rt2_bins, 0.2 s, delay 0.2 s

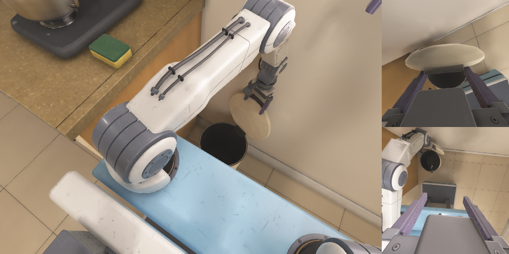R 578 -68 1170, 0 0 -100, 0 -100 0, 80. L 772 79 590, -1 0 -100, -35 -94 0, 80. Camera 213 34 1343, 38 25 -89, 54 -84 0

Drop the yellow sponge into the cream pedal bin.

0 128 128 128 128 128 128 0 124 131 136 128 128 128 0
